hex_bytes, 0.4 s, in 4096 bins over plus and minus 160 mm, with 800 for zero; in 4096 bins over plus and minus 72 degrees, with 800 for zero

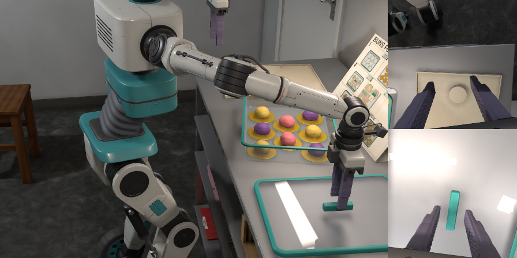R 382 851 1128, 0 100 0, 7 0 -100, 45. L 86 703 1942, 0 100 0, -24 0 97, 66. Base. Camera 901, 0 49 87, 100 0 0

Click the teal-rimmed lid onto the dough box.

80580A8ED7F37FB7F4A588008008008008008007C4800800800
